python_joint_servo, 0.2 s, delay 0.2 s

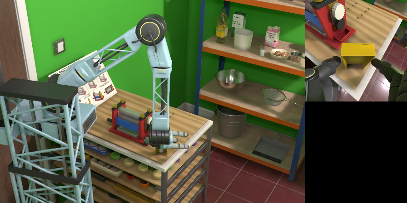R joints 72 49 -15 131 85 60 -93, 291 -406 102, 73 17 -67, 26 -97 3, 75, tips 0 -50 175, 30 125 157, 0 48 178, -30 125 157. Torso joints 685. Base. Camera -1364 -823 1347, 83 23 -51, 27 -96 0
arm.servo_j([1.263, 0.864, -0.263, 2.282, 1.482, 1.043, -1.621])
arm.gripper.move(0.075)
arm.move_thumb(0.000, -0.050, 0.175)
arm.move_index(0.030, 0.125, 0.157)
arm.move_middle(0.000, 0.048, 0.178)
arm.move_ring(-0.030, 0.125, 0.157)
torso.move(0.685)
base.move(0.000, 0.000, 0.000)

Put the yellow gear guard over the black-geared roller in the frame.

arm.servo_j([1.271, 0.848, -0.277, 2.286, 1.457, 1.052, -1.611])
arm.gripper.move(0.078)
arm.move_thumb(0.000, -0.052, 0.175)
arm.move_index(0.030, 0.124, 0.158)
